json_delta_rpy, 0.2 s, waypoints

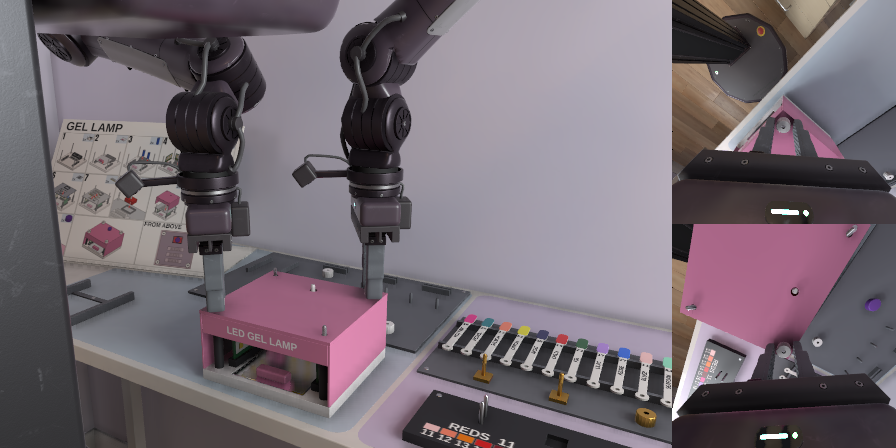R 366 23 103, 0 0 -100, 73 69 0, 26. L 209 144 104, 1 -1 -100, 66 75 0, 26. Base. Camera -205 -376 375, 75 61 -27, 63 -78 1

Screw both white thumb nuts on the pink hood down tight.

{"right": {"position": {"x": 0.2, "y": -0.3, "z": 0.1}, "rotation": {"roll": -0.1, "pitch": 0.0, "yaw": 16.8}, "grip": 0.00}, "left": {"position": {"x": 0.6, "y": -0.4, "z": -0.8}, "rotation": {"roll": 0.0, "pitch": 0.1, "yaw": 16.7}, "grip": 0.00}, "base": {"forward": 0.0, "left": -0.1, "turn_left": 0.0}}
